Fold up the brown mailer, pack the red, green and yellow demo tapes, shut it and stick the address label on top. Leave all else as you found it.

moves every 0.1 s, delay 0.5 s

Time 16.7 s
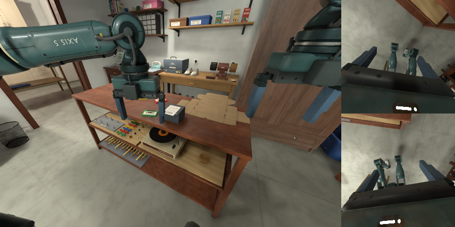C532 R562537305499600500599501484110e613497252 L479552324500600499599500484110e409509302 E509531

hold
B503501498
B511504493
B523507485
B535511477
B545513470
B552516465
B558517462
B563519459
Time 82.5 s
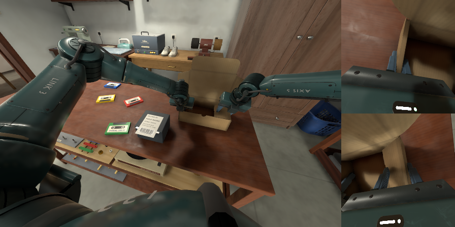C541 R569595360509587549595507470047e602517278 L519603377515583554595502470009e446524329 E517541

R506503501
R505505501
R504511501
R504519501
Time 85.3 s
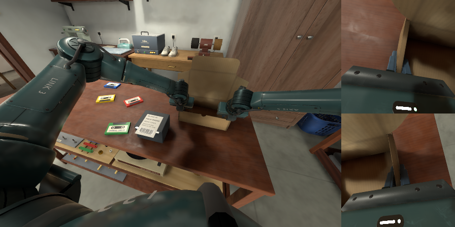C541 R573600360520581555595496470012e605525278 L519603377515583554595502470009e445524329 E517541

R502529501499500498503
R503528500499500498494
R503528501499500498494
R504527501500500497494
hold
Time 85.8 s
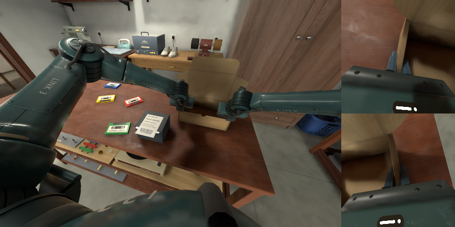C541 R574601361520581556595497470013e605526279 L519603377515583554595502470009e446525329 E517541

hold
hold
hold
hold
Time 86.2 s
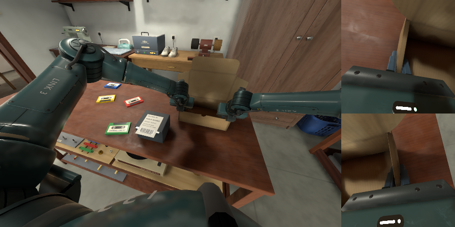C541 R574601361520582554595497470012e605526279 L519603377515583554595502470009e446525330 E517541

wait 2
R505527501501500496510
R506527501501500496494
R507527500501500497493
R508527500502500497487
hold
R508526500
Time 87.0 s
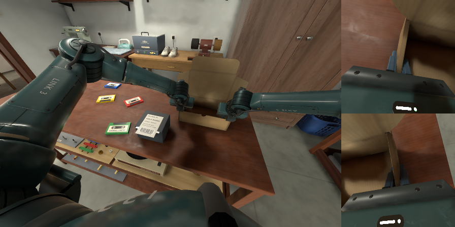C541 R574601361520582554595497470014e605526279 L519603377515583554595502470009e446525329 E517541

R508524501
R508522500
hold
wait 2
R509518500
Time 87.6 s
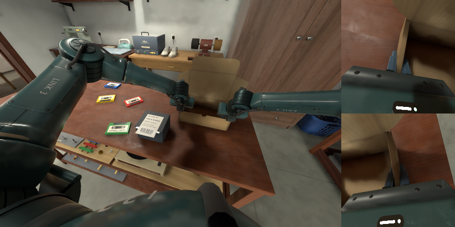C541 R574601360519582554595498469011e606526278 L519603377515583554595502470009e446524329 E517541

R509515500
R509512501
R508510501
R508510501502499495500
R508510501
R508510501
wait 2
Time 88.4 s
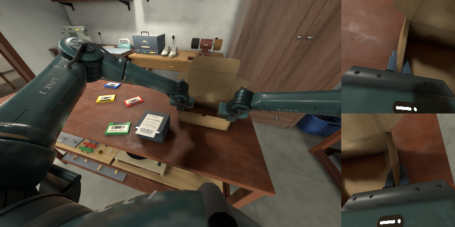C541 R574601360519583553595498469010e606526278 L519602377516583554595502470009e446524329 E517541

R507515501
R506520501
R506525501
R506529501
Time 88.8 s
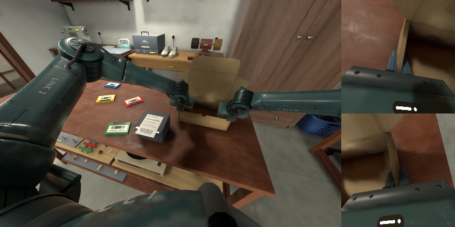C541 R574601360519583553595498470009e606526278 L519602377516582554595502470009e446524329 E517541

R505529501
hold
R506529501
hold
hold
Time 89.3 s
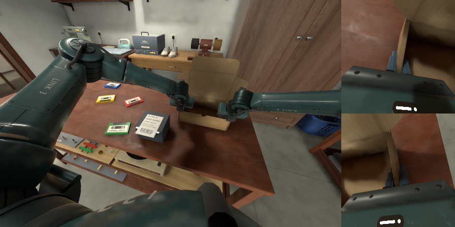C541 R574601360519582553595498470010e606526279 L519603377515583554595502470009e446525329 E517541

R504519502502499496517 L501506502504500503517
R502507503501499496500 L502493502503500503521
R500493504500500497500 L502474503497499504500
R500477505498501499517 L501456503490498503520
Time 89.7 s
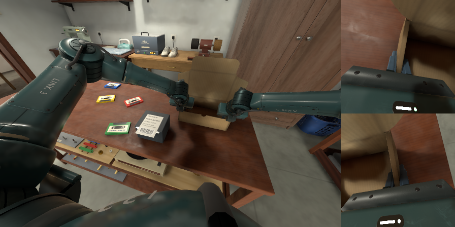C541 R574601360519582554595498470010e606526279 L519603377516583554595502470009e446525330 E517541

R500459505492501503500 L492454503483492498500
R502452499486501507525 L481464504479484492540
R510459486484502509500 L468484508483473486540
R522470472485504509500 L457499510489463484540
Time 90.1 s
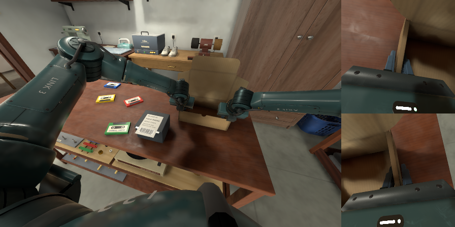C541 R573601359520584551595496470027e604525278 L519600376514583554595504470025e446521328 E517541

R531480461488506506500 L452506510491459483534e461503494
R535485456491507504500e527490467 L451506512491459483500
R536489455492507503500e526492465 L452506512490459484500
R534490458492507502500 L452507511490458485500
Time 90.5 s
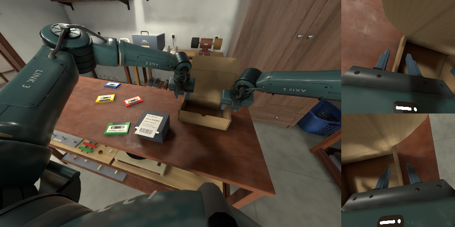C541 R575583358513593535595498469058e605518275 L511583378513594532599489493058e440518326 E517541

R521495473 L452507511490458485500
R508499489498502501500 L451507511489458485500
L451507512488459485500
L452506512488459486500
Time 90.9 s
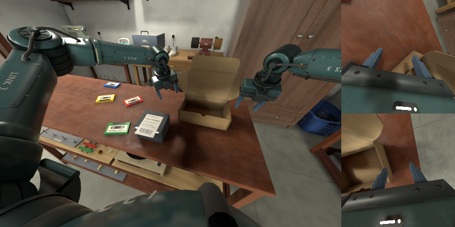C541 R587576343508597522592501462060e615515262 L494585383517595528585472545090e423520323 E517541

L451505511487459486500e481506490
L451506511487458487500
L451506512486458487500
L455506510487462488500
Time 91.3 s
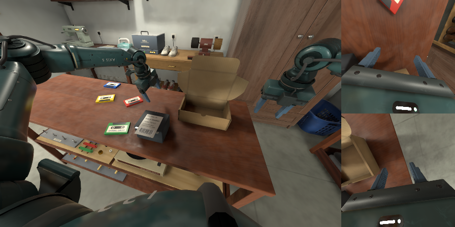C541 R594574333507598516590500457060e619514256 L473587387521595524535470589092e411524318 E517541

L472504506492476493500
R500500500 L490501502497491498500
hold
hold
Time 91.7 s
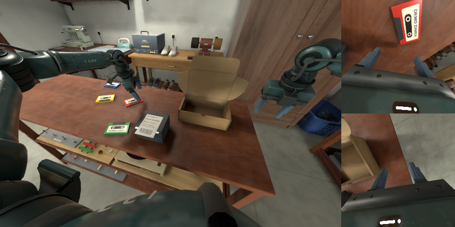C541 R594574333507598516590500457060e619514256 L453589392526594521472487595092e404528315 E517541

hold
hold
R500500499
R500499499 L500500499
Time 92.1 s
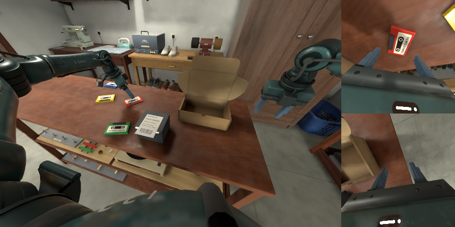C541 R594574333507598516590500457060e619514256 L443590394529594519444500583092e402529314 E517541

hold
hold
hold
L504516503500500500496
L507531506
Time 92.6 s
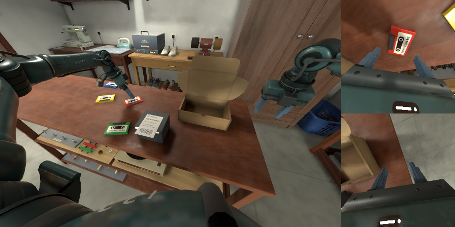C541 R594574333507598516590500457060e619514256 L443590394529594519445500584092e402529314 E517541

L506535505
L502527502
R500500499 L501515500
hold
hold
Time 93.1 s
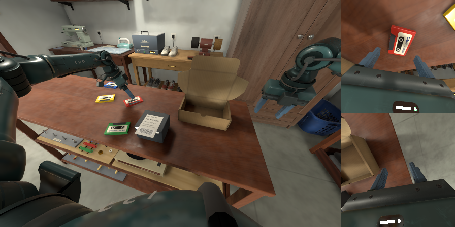C541 R594573333507598516590500457060e619514256 L444595395528594519445500584088e404531316 E517541

L500500500500500500467
hold
hold
hold
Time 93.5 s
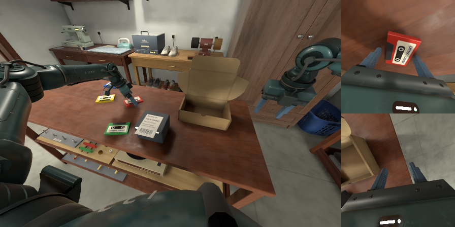C541 R594574333507598516590500457060e619514256 L445604396529594519445500584088e405534317 E517541

hold
hold
hold
hold
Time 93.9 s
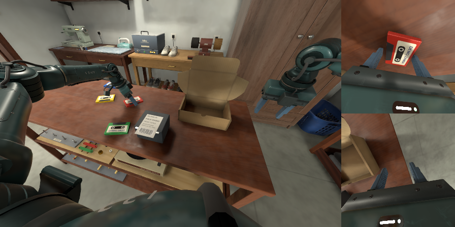C541 R594574333507598516590500457060e619514256 L445604396529594519445500584071e405534317 E517541

L499497499
L497482498
L495469497
L496474497e495487494
L498490499
hold
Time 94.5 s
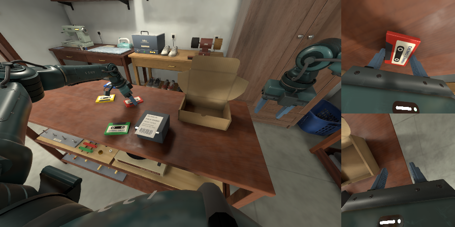C541 R594574333507598516590500457060e619514256 L445604396529594519445500584067e405534317 E517541

hold
L524493492500498500500
L547487483500496500500
L559483479500496501500
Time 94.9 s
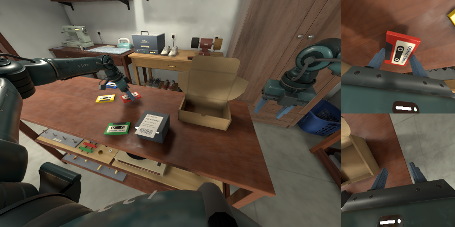C541 R594574333507598516590500457060e619514256 L443595395529594519445500584067e403530315 E517541

L558483479499496500500
L558483480499495500500e522480508
L558484480499494500500e526479509
L558486480499493500500e530480509
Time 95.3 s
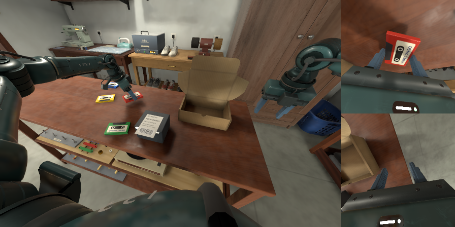C541 R594574333507598516590500457060e619514256 L453592392528594520443500582067e404528315 E517541

L559488480499491500500
L560491480499487500500
L560493481499483500500
L560497482499480500500
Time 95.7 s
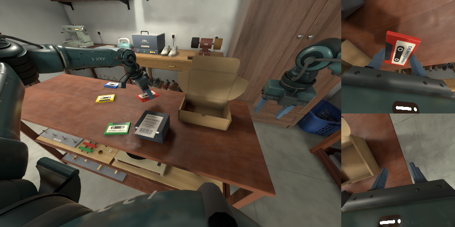C541 R594574333507598516590500457060e619514256 L477585383525595520437500578067e413520318 E517541

L561499483499479500500e560485503
L561500482500478500500
L557503483501478500500
L542519490501484500500
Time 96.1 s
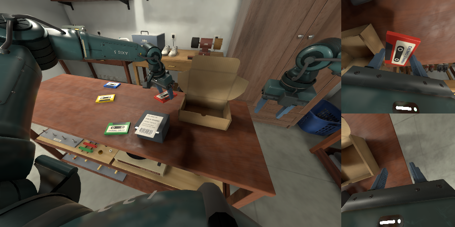C541 R594573333507598516590500457060e619514256 L505581373519595524422501562067e429512322 E517541

L525534498500491499500
L511543503500496499500
L504543504
L501534503e503525508
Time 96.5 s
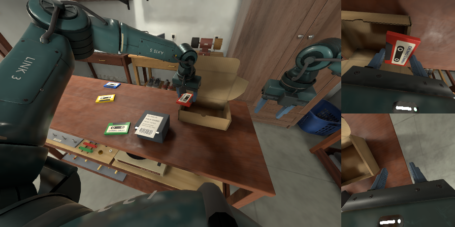C541 R594574333507598516590500457060e619514256 L527582367511595528408500538067e456508322 E517541

L500523502
L500511501
L500503500500500500513
hold
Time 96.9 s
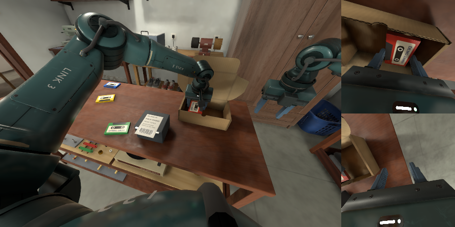C541 R594574333507598516590500457060e619514256 L534598367509595529405500530067e466516324 E517541

hold
hold
L500498500
L500487499
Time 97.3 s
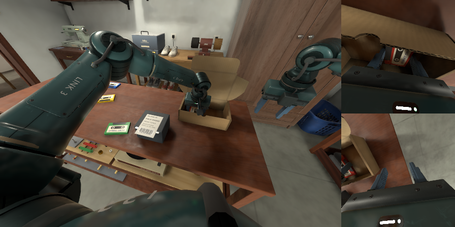C541 R594574333507598516590500457060e619514256 L535604368509595530405500530071e466521325 E517541

L500472498
L501455495
L499448492500501500512
L483456489499506504500
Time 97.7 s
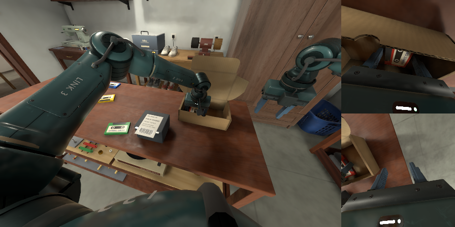C541 R594574333507598516590500457060e619514256 L535604367509595529405500530080e466521325 E517541

L464472486497512508500
L450487485496517510500
L444496485495520511500
L441501484494520512500
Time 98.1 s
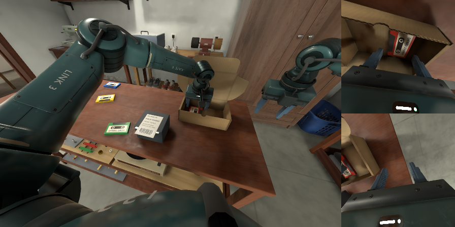C541 R594574333507598516590500457060e619514256 L534585365509595529405500531080e462513323 E517541

L440502484494520512500e455496493
L439501484493521511500e455497490
L439501484492521510500
L439502484492521510500
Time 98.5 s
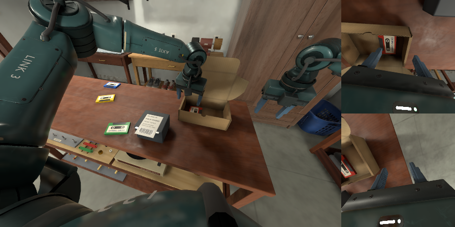C541 R594574333507598516590500457060e619514256 L516579359503597524415490551092e446506322 E517541

L440502484492521510500
L440502484491521510500e454517486
L440503484491521509500
L440507485490521508500e457524482
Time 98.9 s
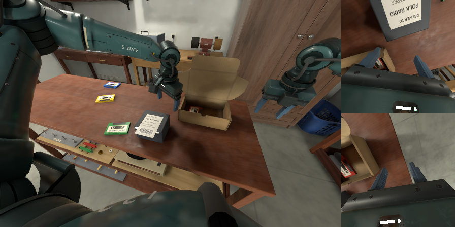C541 R594573333507598516590500457060e619514256 L491579353494599515436485575092e427505318 E517541

L441513485490520508500e460528481
L445524486490519507500
L454531488492516506500
L472523492495509504500
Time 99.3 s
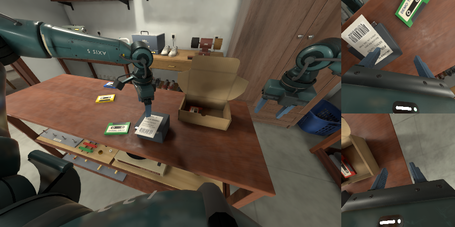C541 R594573333507598516590500457060e619514256 L466580346485599507464488592092e407511311 E517541

L490509497498503502500
hold
L500500500500500500500
L500500500
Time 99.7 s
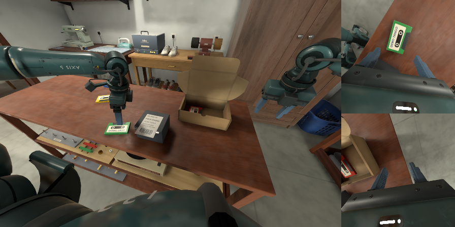C541 R594573333507598516590500457060e619514256 L442589340476597499493499600092e393523304 E517541

L499502500500500500496
L496515501e498511501
L493530501e496519501
L494533501e498516502
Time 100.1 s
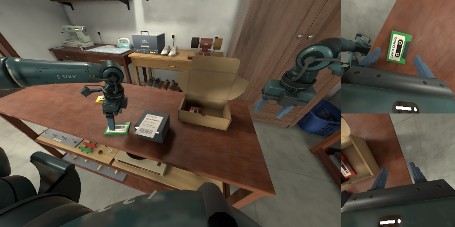C541 R594574333507598516590500457060e619514256 L441590340476597498494500600092e391524303 E517541

L497527501e499511502
L499515500e501504502
L500506500e501501501
hold
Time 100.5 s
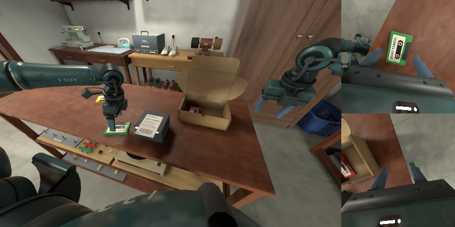C541 R594573333507598516590500457060e619514256 L439598340475597498494500600088e390528303 E517541

L500500500500501500467
hold
hold
hold
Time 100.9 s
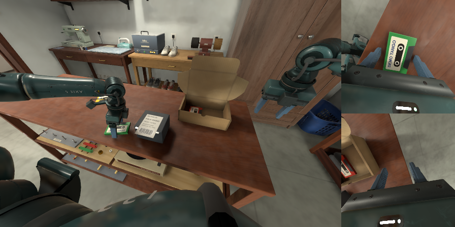C541 R594574333507598516590500457060e619514256 L439604340475597498494500600088e390531304 E517541

hold
hold
hold
hold
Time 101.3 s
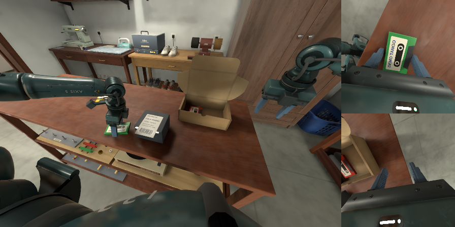C541 R594573333507598516590500457060e619514256 L439604340475597499495500600068e390531304 E517541

L501497500
L503482500
L504468500
L503474500
L501490500
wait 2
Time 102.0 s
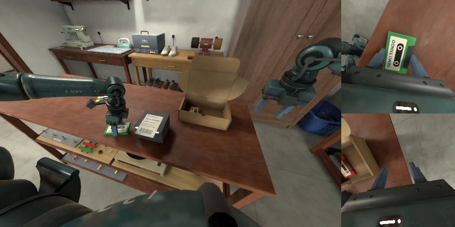C541 R594573333507598516590500457060e619514256 L439603340475597498494500600067e390530303 E517541

L516480503499507498500
L533461506499514497500
L546458508499520497500
L551468509498524497500e534476522
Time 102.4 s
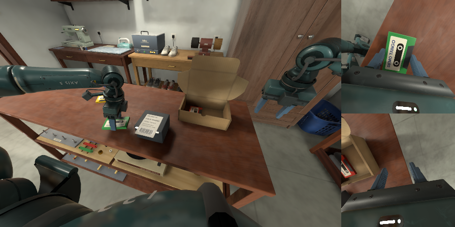C541 R594573333507598516590500457060e619514256 L440594340475597499495500600067e390528303 E517541

L556482510498527497500e539479524
L560491510499528497500e542486524
L562499510499529497500e545493524
L561503510500529497500e545497521
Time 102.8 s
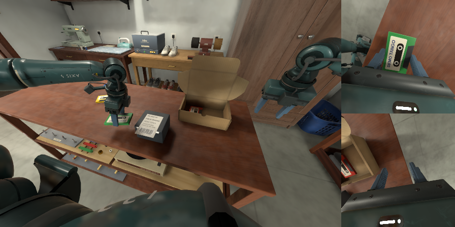C541 R594573333507598516590500457060e619514256 L449584342478598501508501600067e397523308 E517541

L561504511501528497500e546498518
L561503511501528497500
L562503511501529498500
L561503511502529499500
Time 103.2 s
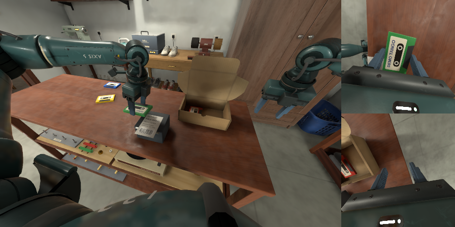C541 R594574333507598516590500457060e619514256 L473577346483598506546503589067e415516318 E517541

L561503511503529499500
L561503512504529499500
L562503512504529500500
L561503512504529501500
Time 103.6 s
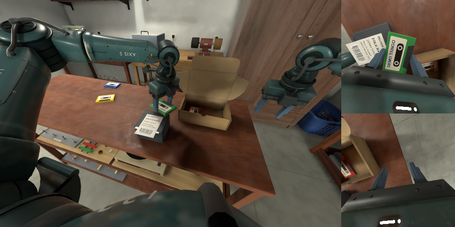C541 R594574333507598516590500457060e619514256 L499579350491599511578501563067e435517325 E517541

L561503512505529501500
L558506512505527501500
L544519511505520501500
L528532510503513500500
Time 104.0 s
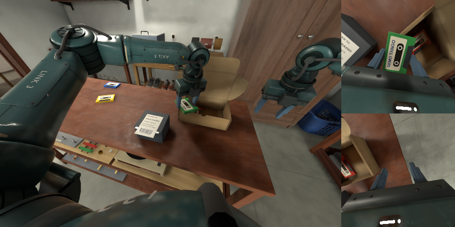C541 R594573333507598516590500457060e619514256 L525580354497599517597498524067e457520326 E517541

L512542510502506500500
L504543509
L500535505
L499525502
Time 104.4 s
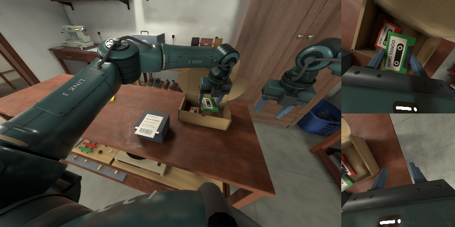C541 R594573333507598516590500457060e619514256 L550582358504598522599500485067e479527322 E517541

L499512501
L500504501500500500513
L500501500
hold
